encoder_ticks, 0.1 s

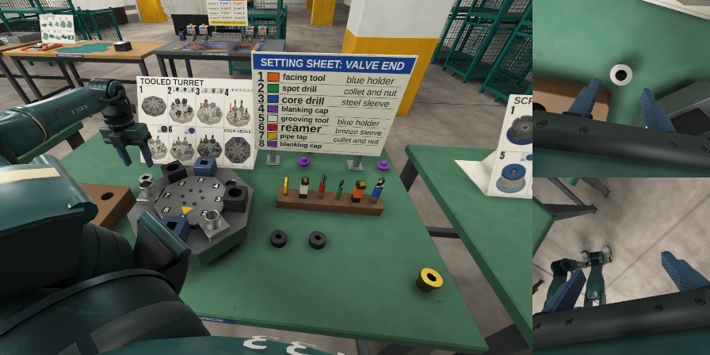R joints 121 82 -106 119 101 -101 37, 352 -370 225, 0 0 -100, 0 -100 0, 110. L joints 113 99 -115 68 -93 87 4, 272 706 99, 0 -1 -100, 56 -83 0, 59. Torso joints 389. Base. Head 40 40. Camera 94 55 507, 58 49 -64, 64 -77 0
3425,2980,844,3401,3197,900,2474,110,3338,3176,741,2819,995,3042,2089,59,389,0,0,2048,2504,2505

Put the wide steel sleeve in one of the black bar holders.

3425,2981,844,3401,3197,900,2474,110,3314,3168,705,2813,1021,2986,2090,59,389,0,0,2048,2502,2505
